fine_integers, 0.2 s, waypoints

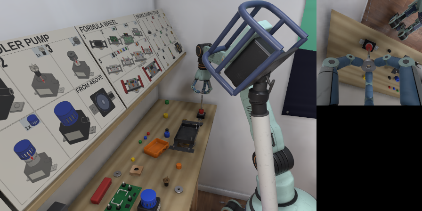R 463 -225 160, 0 0 -100, -26 96 0, 29, tips 0 -24 131, 19 10 131, -19 10 132. Base. Camera -172 880 691, 60 -67 -43, -76 -65 -4
46349,-22516,15964,-4187,31081,53,2869,0,-2377,13140,1924,997,13130,-1906,1015,13188,0,0,0

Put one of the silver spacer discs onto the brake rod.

46338,-22504,14973,-4189,31070,44,1422,0,-2059,13006,1357,624,12792,-1361,747,12867,-1,1,0
